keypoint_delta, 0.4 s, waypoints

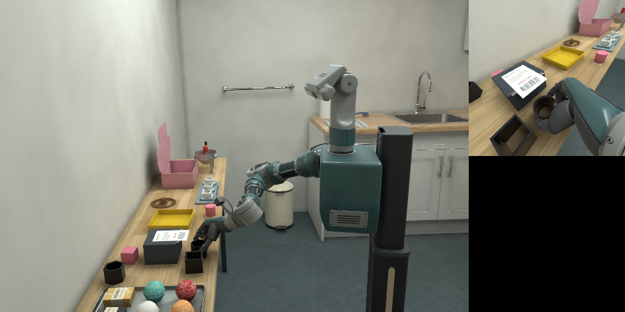R -147 640 1180, -61 74 -28, -43 -1 90, 31, tips 15 14 125, 15 77 125, 6 43 69, -10 40 62, -21 40 55. Base. Camera 1501, -1 27 96, 100 4 0

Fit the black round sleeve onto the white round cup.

R500488502493501513506501486t500518497i502482497m500500495r500501496l500501497 B500500500
